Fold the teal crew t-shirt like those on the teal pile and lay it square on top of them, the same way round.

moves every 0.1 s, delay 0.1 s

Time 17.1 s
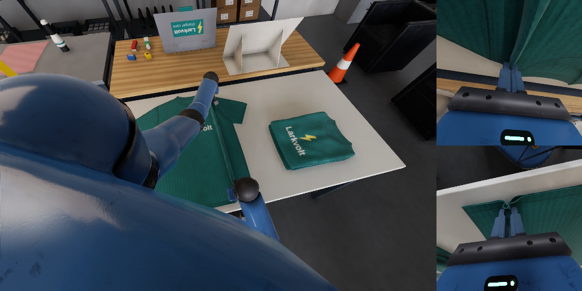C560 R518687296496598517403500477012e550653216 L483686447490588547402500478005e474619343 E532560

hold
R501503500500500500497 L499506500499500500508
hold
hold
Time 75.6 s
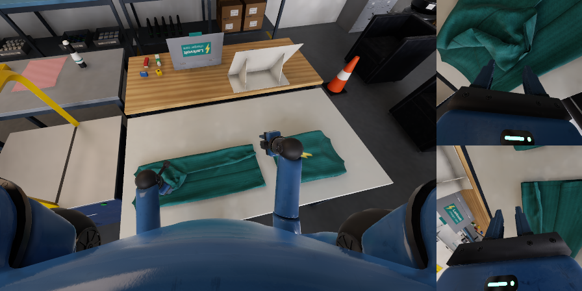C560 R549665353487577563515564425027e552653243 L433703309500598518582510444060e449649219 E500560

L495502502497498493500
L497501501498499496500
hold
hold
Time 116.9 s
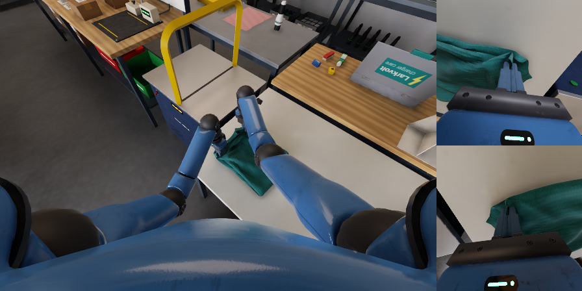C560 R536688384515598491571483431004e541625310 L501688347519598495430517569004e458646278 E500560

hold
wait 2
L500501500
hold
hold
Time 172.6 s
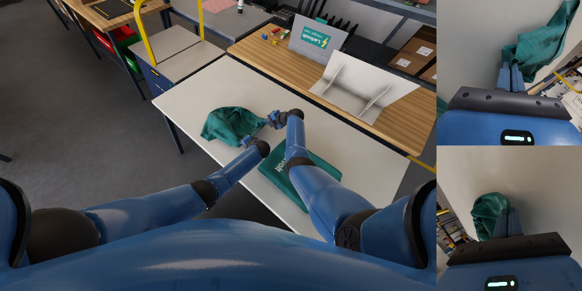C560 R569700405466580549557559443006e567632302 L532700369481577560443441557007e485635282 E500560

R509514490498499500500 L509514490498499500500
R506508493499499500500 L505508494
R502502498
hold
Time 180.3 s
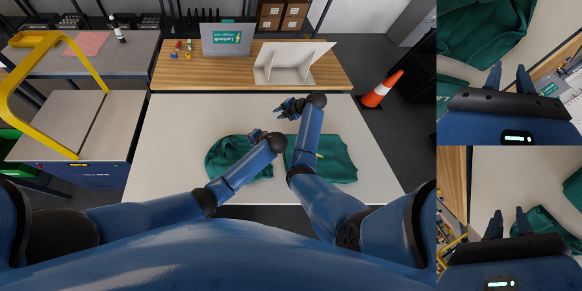C560 R575670396468583545557555439026e569637295 L535670355479581555436446554041e485638276 E500560

R494507495496503498500 L486507484497488494500
R493508495496504498495 L486507483497488494500
R492508495496504498500 L485508481496488493500
R493508495496504497495 L485508480496487492500
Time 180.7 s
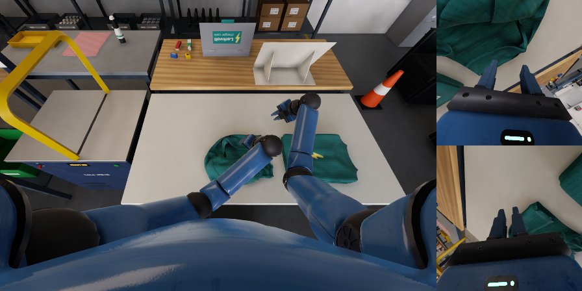C560 R572673394473587542555550433016e566638294 L529673348478585548422455544050e480641273 E500560

R493508494496504497500 L484508480496486493500
R492509494495505498497 L484508479496486493500
R492509494495505498500 L484509479496486492500
R491509494495505497497 L484509479496485492500
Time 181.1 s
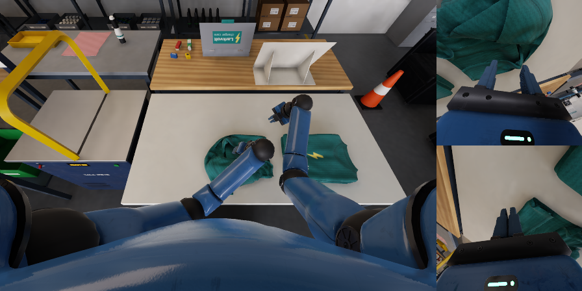C560 R569677391479590537552543426007e563639293 L522677339479590538410467529050e474645269 E500560

R491509494495505497500 L484509478496485492500
R492509494495504498500 L483509478496485492500
R492509494495504498500 L483509478496485492500
R492509494495505497500 L484508478496485492500
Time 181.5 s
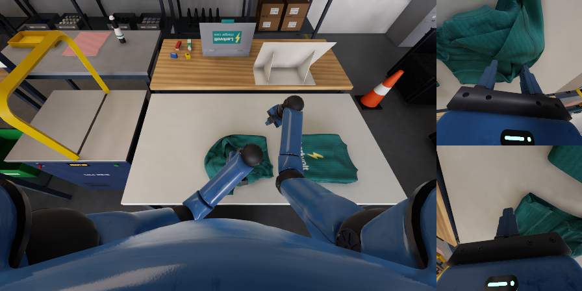C560 R565681389485594532548535420000e560640292 L515681330484594529402480508050e466649264 E500560

R491509494496505497500 L485508479496486493500
R492509494496504497500 L485508479496486493500
R492508494495504498500 L485508480496486492500
R492507494495504498500 L486508481496487493500
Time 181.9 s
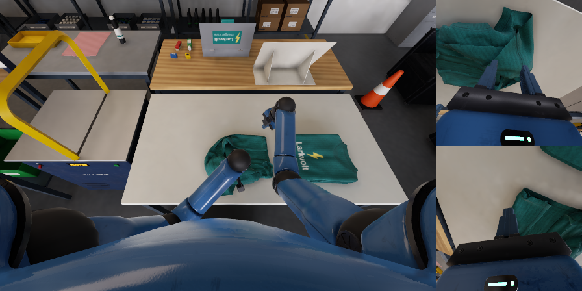C560 R561685386491596526544527414000e557640292 L508685320490597520401492487050e458652258 E500560

R492507494496504497500 L487507481497487493500
R493508495496504498500 L488507482497488493500
R494507495496504498500 L488507484497489494500
R494506495497503498500 L489506485497490495500
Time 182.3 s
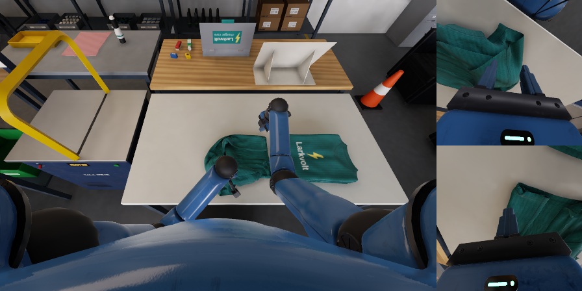C560 R558689384496598520539520410000e555640293 L502688312498599513405502468050e449653250 E500560

R495506496497503499500 L490505486497491495500
R495505496497503499500 L492504488498492495500
R496503497498502499500 L493504490498493496500
R498502498499501499500 L496502494499495498500
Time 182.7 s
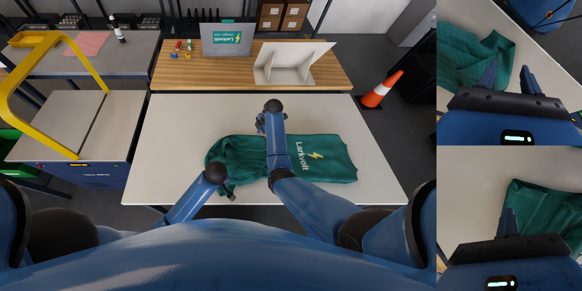C560 R555692382499599515535514407000e553640293 L498690306504599509411508454050e443653244 E500560

hold
R500500500 L500500500
hold
hold
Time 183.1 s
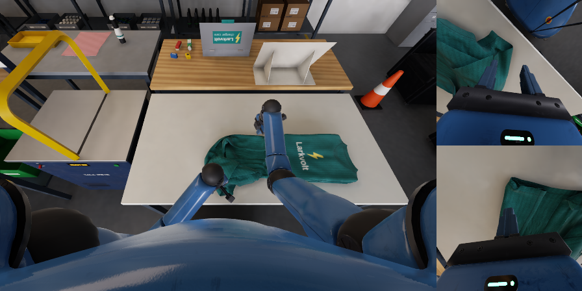C560 R555692381500599514534513407000e553640293 L497691304505599509414509450050e441653243 E500560

hold
R500503500 L501503500500500500495
R501509500499500500500 L502508501499500500500
R502515501 L503512502
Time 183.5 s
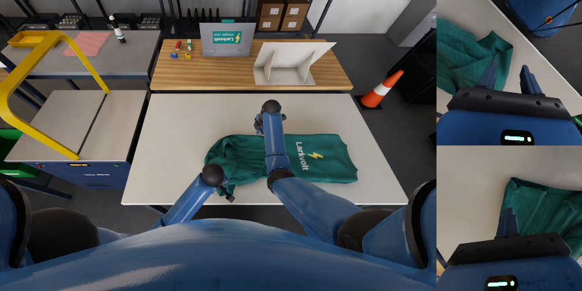C560 R555694381500599514534513407000e553640294 L497692304505599509414509450050e441653243 E500560

R503518502499500500500 L504516502499499500495
R503520501498500500500 L504519502498499500500
R503520500 L504520503
R503516499499500500500 L504516503499499500500
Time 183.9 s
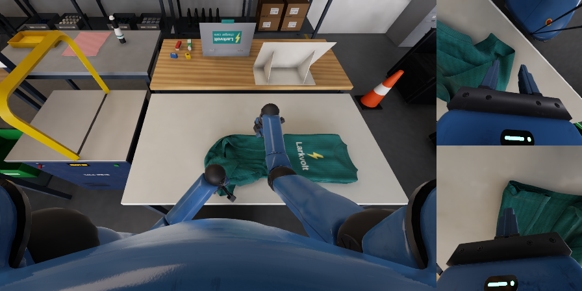C560 R556702382500599511534510407000e553639295 L499700305505600506414507449042e442653243 E500560

R503509499499500500500 L504514502498499500500
R503506500499500500500 L504515501
R502507500499500500500 L504515501499499500500
R501507500499500500500 L503510501
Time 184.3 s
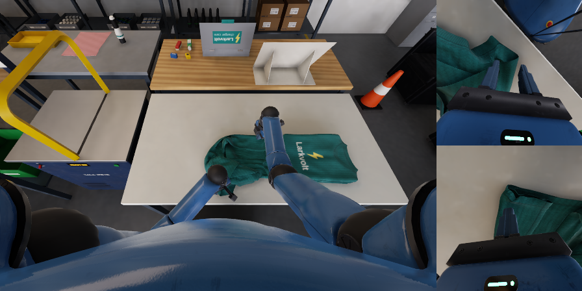C560 R557707382500600509534509406000e554638297 L501707306505600504415506448042e443653245 E500560

R500506500 L501505501
R500504500
R500502500 L500501500
R500502500 L500501500
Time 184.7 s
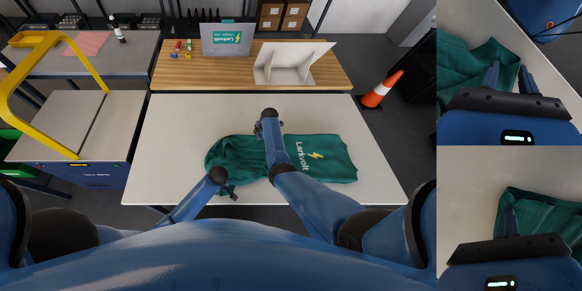C560 R558709382500600509534508406000e554637298 L501709307505600504415506448042e444653246 E500560

R500502500
R500502500 L500501500
hold
L500501500
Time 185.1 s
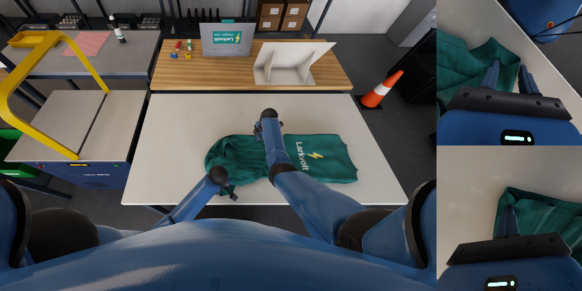C560 R558710382500600509534508406000e554637298 L501710307505600504415506448042e444653246 E500560

R500501500 L500501500
L500501500
hold
R500500500
hold
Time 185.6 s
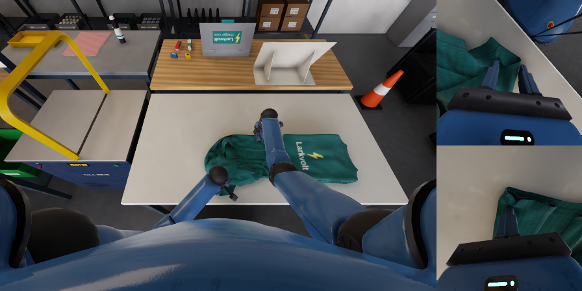C560 R558711382500600509534508406000e554637298 L501710307505600504415506448042e444653246 E500560

hold
R500500500 L500500499500500500497
R500501500 L500501500
R500502500 L501502501
L501502501500500500496
R500502500 L501502500500500500497
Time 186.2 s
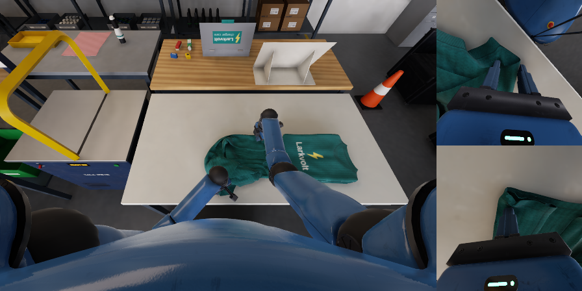C560 R558711382500600509534508406000e554636299 L501711307505600504415506448038e444653246 E500560

L501501500
L501501501500500500497
R500502500 L501501501
R500503500 L501501501500500500497
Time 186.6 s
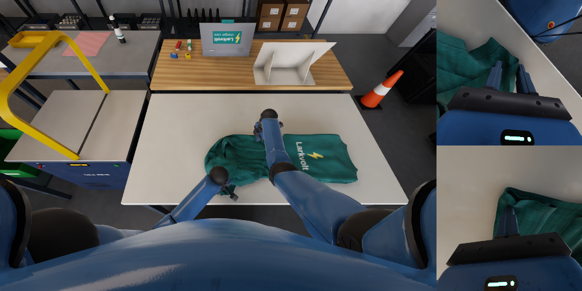C560 R558711382500600509534508406000e554636299 L502711307505600504415506448033e445653247 E500560

L502501501
L502502501499500500497
hold
L500502501500500500497
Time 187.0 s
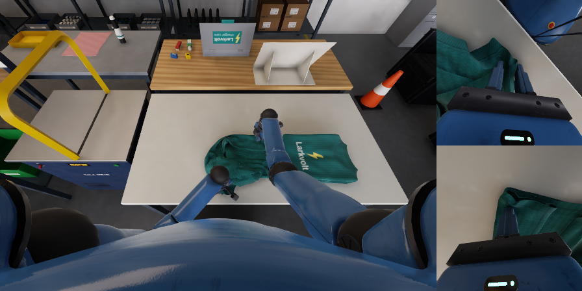C560 R558711382500600509534508406000e554636299 L503712308505600503415506448027e445653247 E500560

L501502501
L501502500500500500497
L501502501
L500503501499500500497
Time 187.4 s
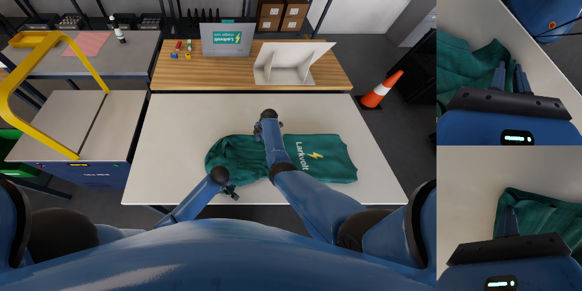C560 R558711382500600509534508406000e554636299 L503712308505600504415507448021e445653247 E500560

hold
L499502500499500500497
hold
L499503500500500501497
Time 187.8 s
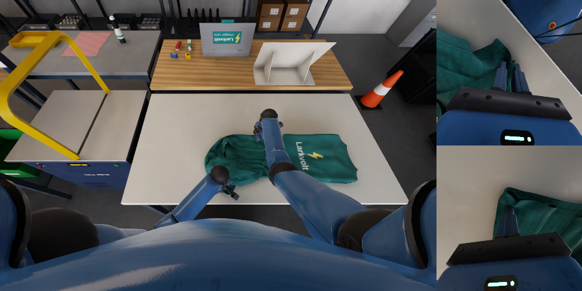C560 R558711382500600509534508406000e554636299 L503711308506600504415507448016e445653248 E500560

R500503500
L499503499499500500497
hold
hold
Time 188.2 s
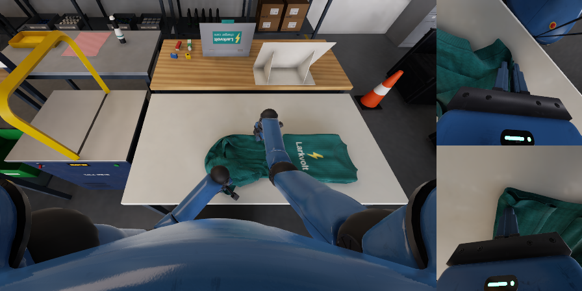C560 R558711382500600509534508406000e554636299 L503711308506600504415507448012e445653248 E500560

hold
L499503499499500501494
L499503499499500501494
hold
hold
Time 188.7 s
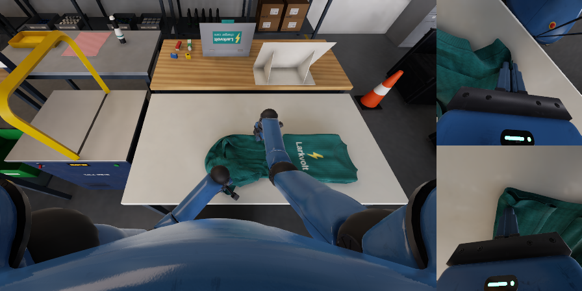C560 R558711382500600509534508406000e554636299 L503711308505600504415507448006e446653248 E500560

hold
L499502500
L497495498501502501500
L494487497502503501500
R500503500 L492483497503504500490
L491483498504506500500
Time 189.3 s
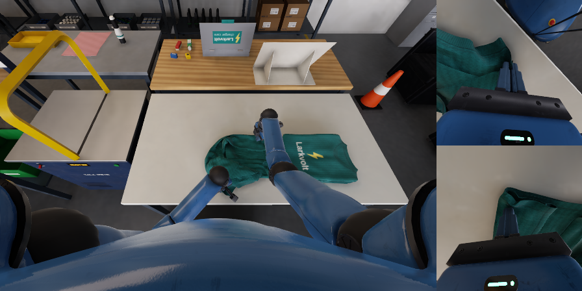C560 R558711382500600509534508406000e554636299 L501708307505600506413507451006e444653246 E500560

L490486499504507501500
L488490500503507501500
L485492501503509501500
L482493502503511501500
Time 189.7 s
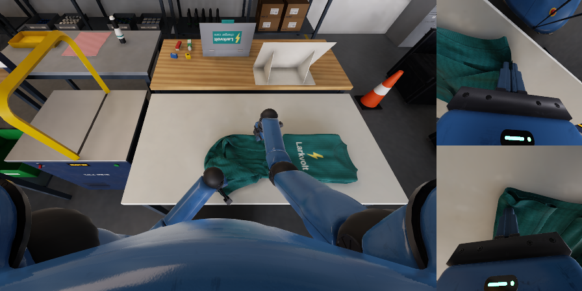C560 R558711382500600509534508406000e554636299 L496702307505599511408509461005e440653242 E500560

L479494502503512501500
L477495501503513502500
L476496501503513502500
L476496502503514502500
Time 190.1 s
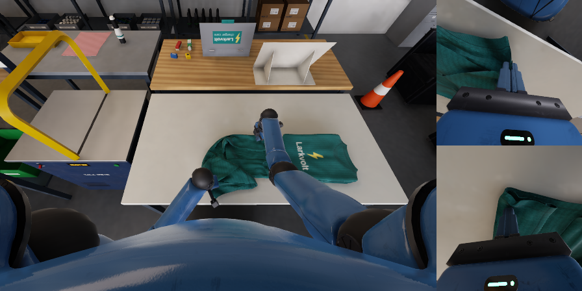C560 R558711382500600509534508406000e554636299 L487699307506599515403509479005e436652236 E500560

L476497503502514502500
L476497503502514502500
L477498504502514503500
L477498505501513503500
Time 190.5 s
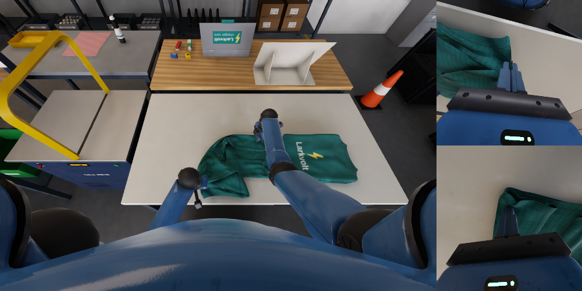C560 R558711382500600509534508406000e554636299 L476698308507598517400507501005e435651229 E500560

L477498508501513503500
L477499510501514503500
L477499512501514503500
L477499514500513503500
